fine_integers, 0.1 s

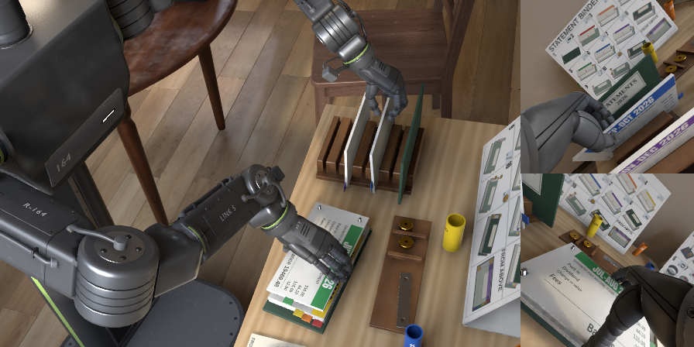R 493 70 42, 0 7 -100, 100 5 0, 81, tips 13 -20 98, 17 96 101, 4 94 102, -10 93 100, -24 88 86. L 497 398 113, 0 0 -100, -99 -14 0, 13, tips 12 -27 104, 19 -53 105, 5 -52 105, -8 -34 55, -18 -33 50. Base. Camera 778 -466 915, -39 57 -72, 88 46 -12
49335,7046,4193,-21325,-22403,-736,8060,1313,-1971,9845,1748,9560,10055,408,9432,10213,-1012,9321,9985,-2355,8774,8577,49689,39813,11261,23674,-20614,20,1295,1216,-2691,10414,1941,-5254,10541,529,-5238,10513,-831,-3372,5550,-1832,-3331,4956,0,0,0

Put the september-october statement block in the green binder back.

49335,7100,3869,-21324,-22405,-736,8060,1221,-1657,9944,1724,8800,10340,430,9430,10228,-975,8965,10089,-2356,8837,8530,49688,39828,11268,23677,-20611,17,458,1216,-3091,10414,2041,-4754,10541,529,-4738,10513,-836,-3366,5480,-1818,-3331,4958,3,12,4
